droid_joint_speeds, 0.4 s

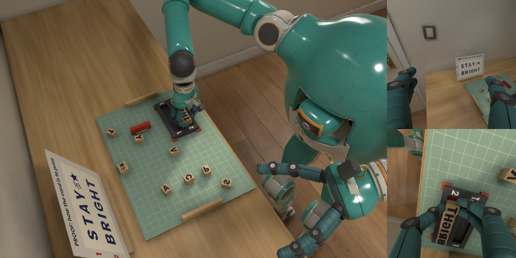R joints 46 99 -29 136 92 -82 52, 332 -334 46, -2 -3 -100, 100 5 -3, 21, tips 0 -19 146, 12 18 146, -12 19 147. L joints 78 76 -14 130 -109 66 -50, 519 135 383, 77 -54 -35, -58 -82 0, 126, tips 0 75 145, 12 -74 147, -12 -74 147. Torso joints 419. Base. Camera 760 251 904, -38 -49 -78, -75 66 -5

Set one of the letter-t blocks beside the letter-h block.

[-0.07, 0.06, 0.00, 0.07, -0.09, 0.11, 0.05, 0.86, 0.000, 0.000, 0.000, 0.000, -0.003, 0.000, 0.000, 0.000, 0.000, 0.00, 0.00, 0.00, 0.00, 0.00, 0.00, 0.00, 0.00, 0.000, 0.000, 0.000, 0.000, 0.000, 0.000, 0.000, 0.000, 0.000, 0.000, 0.000, 0.000, 0.000]
